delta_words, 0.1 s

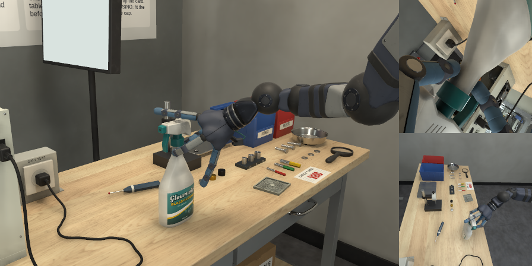R -42 338 920, -78 58 23, -28 0 -96, 22, tips 0 -19 145, 104 0 137, 1 19 144, -106 0 137. Base. Camera 535, 1 31 95, 100 -2 0

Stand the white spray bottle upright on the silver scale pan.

R right 0 close 15t500522487i493500504m499470480r505500503 B500500500
